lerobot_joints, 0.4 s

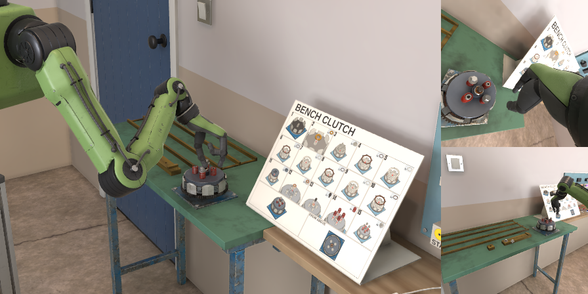R joints 1 35 126 -107 43, 411 -377 129, -14 -18 -97, 75 -67 1, 13, tips 16 27 124, 15 67 126, 6 43 75, -10 40 66. Torso joints 714. Base. Camera -763 -1397 844, 70 59 -40, 65 -76 1
{"j1.pos": 1.4, "j2.pos": 35.0, "j3.pos": 125.6, "j4.pos": -107.2, "j5.pos": 42.8, "grip.pos": 14, "thumb_x.pos": 15.6, "thumb_y.pos": 27.2, "thumb_z.pos": 124.1, "index_x.pos": 14.6, "index_y.pos": 67.5, "index_z.pos": 126.2, "middle_x.pos": 6.1, "middle_y.pos": 43.3, "middle_z.pos": 74.6, "ring_x.pos": -9.9, "ring_y.pos": 40.2, "ring_z.pos": 66.2, "t1.pos": 713.6, "forward.pos": 0.0, "left.pos": 0.0, "turn_left.pos": 0.0}

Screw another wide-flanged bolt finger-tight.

{"j1.pos": 1.7, "j2.pos": 34.8, "j3.pos": 125.6, "j4.pos": -107.3, "j5.pos": 42.6, "grip.pos": 14, "thumb_x.pos": 15.6, "thumb_y.pos": 27.5, "thumb_z.pos": 124.1, "index_x.pos": 14.3, "index_y.pos": 67.9, "index_z.pos": 126.3, "middle_x.pos": 6.0, "middle_y.pos": 43.3, "middle_z.pos": 74.7, "ring_x.pos": -9.9, "ring_y.pos": 40.2, "ring_z.pos": 66.3, "t1.pos": 713.6, "forward.pos": 0.0, "left.pos": 0.0, "turn_left.pos": 4.1}
